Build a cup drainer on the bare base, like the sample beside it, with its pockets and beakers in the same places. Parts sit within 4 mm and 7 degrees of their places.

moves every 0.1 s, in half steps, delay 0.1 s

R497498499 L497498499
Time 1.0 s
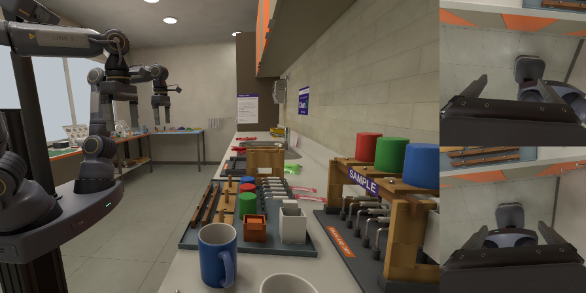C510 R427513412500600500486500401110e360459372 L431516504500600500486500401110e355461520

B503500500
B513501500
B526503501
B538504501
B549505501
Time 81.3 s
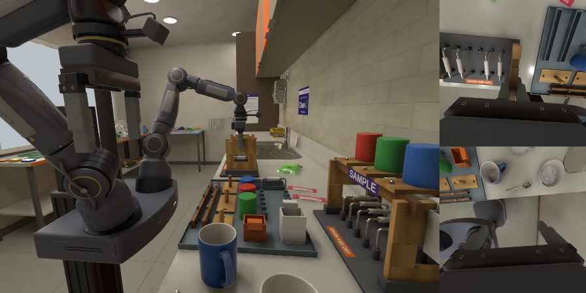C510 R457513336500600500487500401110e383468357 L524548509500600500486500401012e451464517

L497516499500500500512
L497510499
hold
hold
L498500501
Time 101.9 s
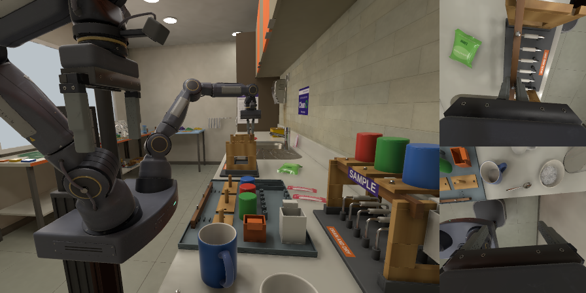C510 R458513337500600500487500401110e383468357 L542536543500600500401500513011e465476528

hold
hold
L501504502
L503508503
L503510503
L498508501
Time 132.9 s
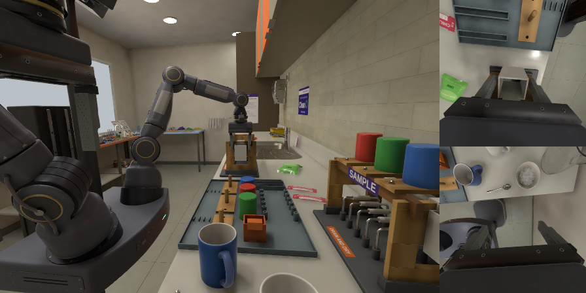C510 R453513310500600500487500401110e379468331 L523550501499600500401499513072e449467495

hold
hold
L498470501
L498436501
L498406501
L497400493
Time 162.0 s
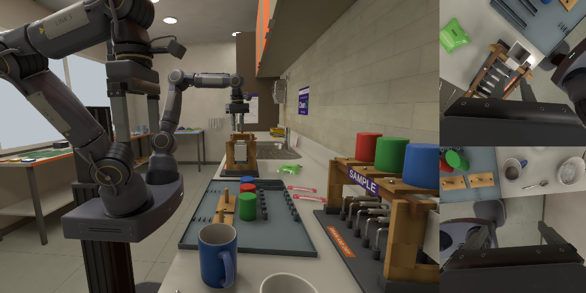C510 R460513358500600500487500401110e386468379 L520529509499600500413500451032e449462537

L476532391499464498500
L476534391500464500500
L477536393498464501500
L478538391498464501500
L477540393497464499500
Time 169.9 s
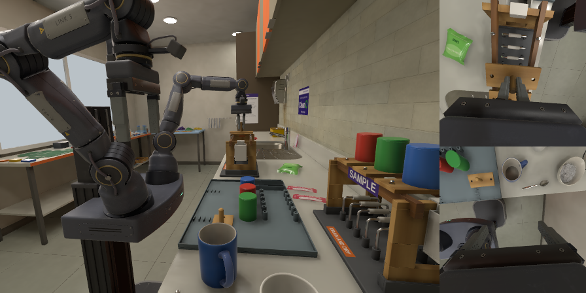C510 R460513358500600500487500401110e386468379 L529529544499600500401499513013e451464542

hold
L499504498
L499508498
L500516500
L498520501
L498516501
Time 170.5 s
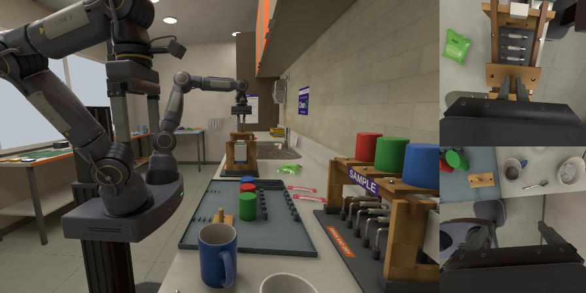C510 R460513358500600500487500401110e386468379 L529531544499600500401499513013e452465542

hold
L498498501
hold
hold
L498504501
L498510501500500500514
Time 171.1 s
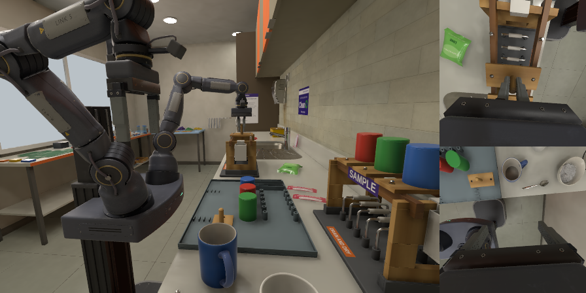C510 R460513358500600500487500401110e386468379 L529533544499600500401499513013e452465542

hold
hold
hold
hold
hold
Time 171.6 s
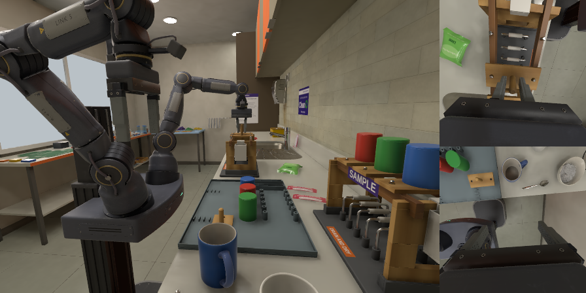C510 R460513358500600500487500401110e386468379 L529534544499600500401499513027e452465542

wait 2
L497468499
L497436499
L497406499
L495398493500498500505
L490432457500488500500
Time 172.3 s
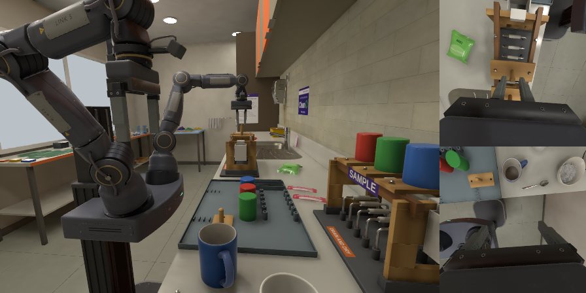C510 R460513358500600500487500401110e386468379 L529517544499600500401499512027e451464541

L481486417498476501500
L479520393500468500500
L477530389500466500500
L476534387500468500500
L476534387498468501500
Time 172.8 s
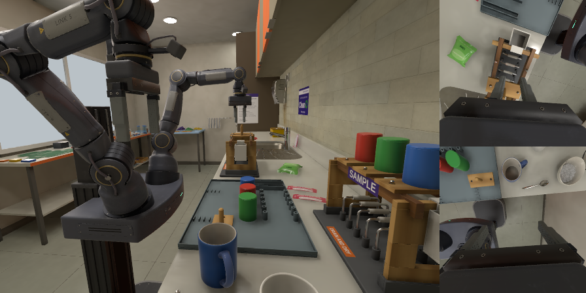C510 R460513358500600500487500401110e386468379 L524520518499600500401499487032e449462538

L478532391498468501500
L476534387500466500500
L478532391499466498500e527504487
L477534389497466499500
L476534391498466501500
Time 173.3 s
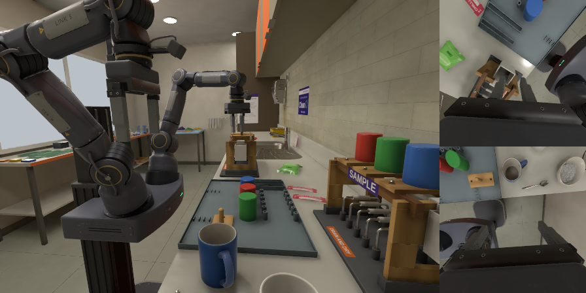C510 R460513358500600500487500401110e386468379 L518529489500600500409500458032e455463534

L476534391498468501500
L477532389500468500500
L478532391500468500500
L478534391500466500500
L477534389497466499500
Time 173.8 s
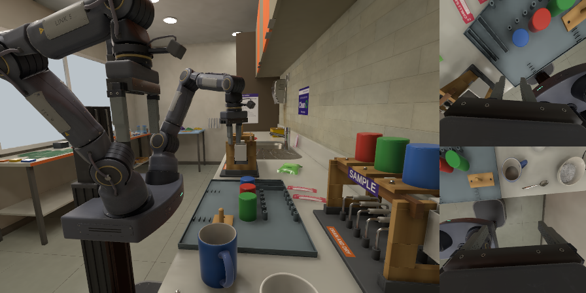C510 R460513358500600500487500401110e386468379 L512538461499600501425500434032e466464522

L478532391497466499500
L476532391497468499500
L475534390498468501500
L476534391500468500500
L478534391500466500500
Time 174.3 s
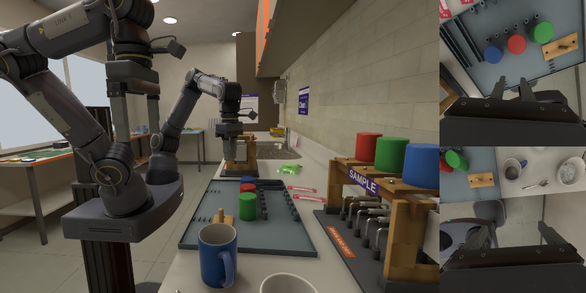C510 R460513358500600500487500401110e386468379 L506547432499600500447500415032e475469501

L478532391499466498500
L478532391497466499500
L476532391497468499500
L476534391498468501500
L477534395500470500500
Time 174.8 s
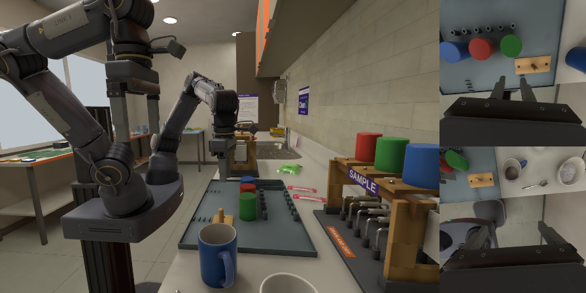C510 R460513358500600500487500401110e386468379 L501556403500600500474500403032e476478475

L483542421499476498500
L488546451497484499500e504538454
L495530482
L499510496
hold
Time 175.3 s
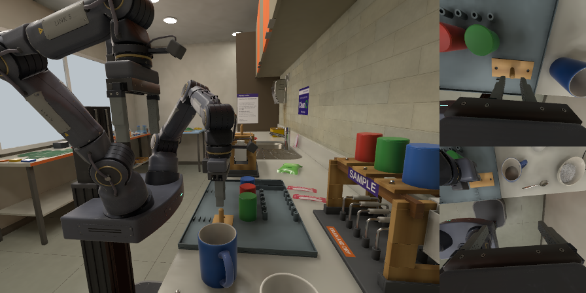C510 R460513358500600500487500401110e386468379 L498565390500600500487500401032e476486463

hold
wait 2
L500498504
hold
L500498504
hold
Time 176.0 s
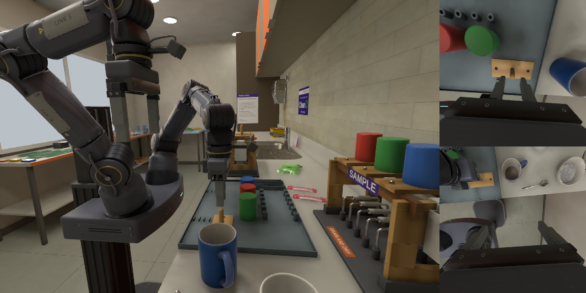C510 R460513358500600500487500401110e386468379 L498564391500600499486499401032e476486464

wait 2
L497516503
L497532503
L499548503
L499550503
L497548503
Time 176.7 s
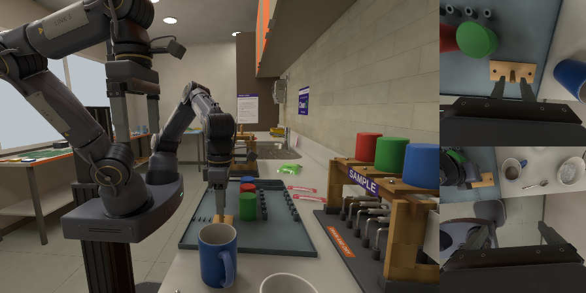C510 R460513358500600500487500401110e386468379 L498573391500600499486499401032e477488462

L499540503
L498522501
hold
L496500501
L499498503500500500468
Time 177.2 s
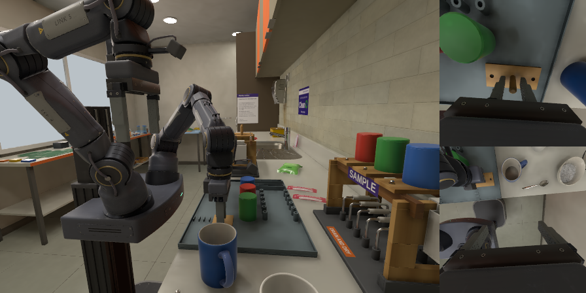C510 R460513358500600500487500401110e386468379 L498579391500600499487499401032e478490461

L499498503
hold
hold
hold
hold
